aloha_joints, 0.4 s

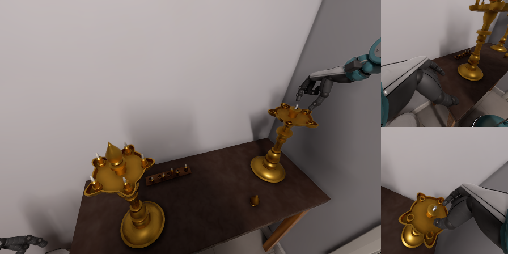R joints 47 64 6 79 67 -93 3, 490 -557 377, 4 21 -98, 99 -16 0, 28, tips 14 18 124, 15 77 126, 6 44 65. L joints -16 53 13 107 101 -59 -9, 362 315 149, -18 -65 -74, -96 26 0, 48, tips 15 -4 125, 15 -90 126, 6 -44 74. Torso joints 323. Base. Head -18 38. Camera 145 -27 651, 75 -24 -62, -31 -95 0
[-0.274, 0.926, 0.231, 1.871, 1.760, -1.024, -0.158, 0.50, 0.015, -0.004, 0.125, 0.015, -0.090, 0.126, 0.006, -0.044, 0.074, 0.812, 1.115, 0.102, 1.387, 1.172, -1.619, 0.051, 0.29, 0.014, 0.018, 0.124, 0.015, 0.077, 0.126, 0.006, 0.044, 0.065, 0.323, 0.000, 0.000, 0.000, -0.313, 0.663]

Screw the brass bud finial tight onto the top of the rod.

[-0.273, 0.926, 0.230, 1.871, 1.759, -1.023, -0.158, 0.50, 0.015, -0.004, 0.125, 0.015, -0.090, 0.126, 0.006, -0.044, 0.074, 0.630, 1.158, 0.276, 1.711, 1.243, -1.717, 0.297, 0.38, 0.015, 0.011, 0.124, 0.015, 0.082, 0.126, 0.006, 0.044, 0.073, 0.323, 0.000, 0.000, 0.000, -0.312, 0.663]
